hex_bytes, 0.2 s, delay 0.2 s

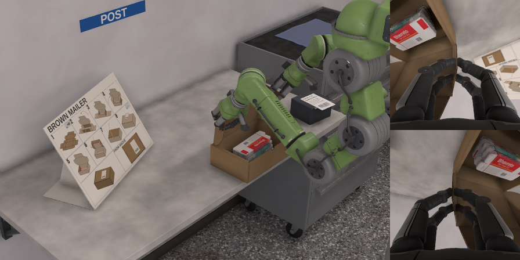R 281 962 1865, -53 81 26, -36 5 -93, 0, tips 19 -9 146, 18 3 145, -18 6 146, -18 -7 146. L 90 962 1661, -29 80 52, -91 -6 -42, 0, tips 19 8 146, 18 -4 145, -18 -8 145, -18 4 145. Base. Camera 1161, 0 51 86, 100 0 0

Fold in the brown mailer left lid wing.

86F87E7F290E71C9DEFFF80080080080080080080080080080080080086D7897F76E971162DFFF800800800800800800800800800800800800800800800
